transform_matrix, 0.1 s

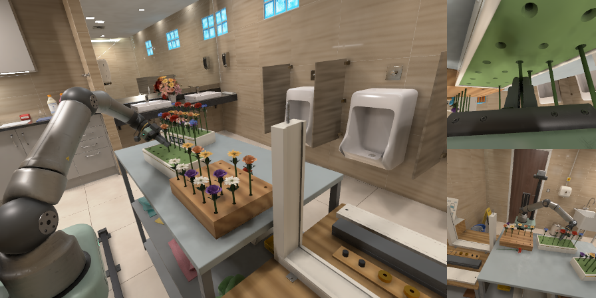R 529 420 238, 51 -54 -67, 73 69 0, 5. Base. Camera 195 -581 566, 52 78 -35, 81 -58 -10
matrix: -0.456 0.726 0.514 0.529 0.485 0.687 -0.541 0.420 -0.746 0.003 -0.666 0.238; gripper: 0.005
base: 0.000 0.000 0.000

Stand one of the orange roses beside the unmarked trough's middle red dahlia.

matrix: -0.456 0.727 0.512 0.530 0.486 0.686 -0.541 0.420 -0.745 0.003 -0.667 0.227; gripper: 0.000
